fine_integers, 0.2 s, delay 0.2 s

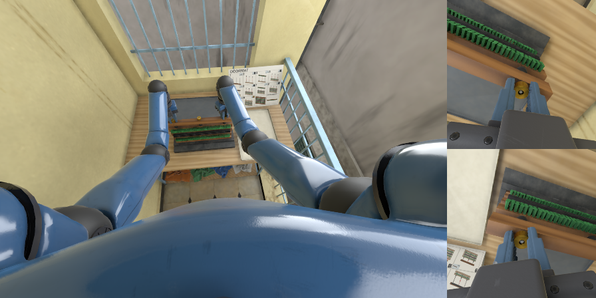R 653 -68 287, 0 0 -100, -47 88 0, 20. L 650 232 291, 0 0 -100, -26 97 0, 21. Base. Camera 93 -6 988, 44 -4 -90, -10 -100 0
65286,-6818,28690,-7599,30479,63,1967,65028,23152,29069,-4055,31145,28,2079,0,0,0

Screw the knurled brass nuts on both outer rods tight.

65287,-6806,28758,-7600,30482,62,3466,64961,23167,29126,-4058,31146,27,3579,13,1,0
